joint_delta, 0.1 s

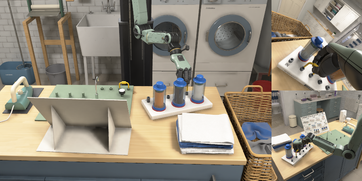R joints -26 4 101 -12 -60 10, 595 229 973, 17 -2 -98, 95 28 16, 8, tips 20 41 149, 31 69 150, 8 68 150, -13 51 67. Torso joints 819. Camera 1926 -94 1725, -86 3 -51, 5 100 -2

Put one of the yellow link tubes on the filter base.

R502498496502509501492t502516495i499495498m500492497r500500500
